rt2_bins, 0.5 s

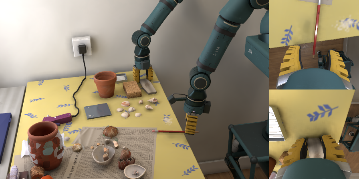R 654 -219 765, 0 3 -100, -99 -14 0, 36. L 558 241 784, 14 -5 -99, -29 -96 1, 63. Camera 909 1415 1580, -11 -88 -47, -99 15 -4

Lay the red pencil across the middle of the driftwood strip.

0 128 128 128 128 128 128 167 122 131 127 128 123 102 74
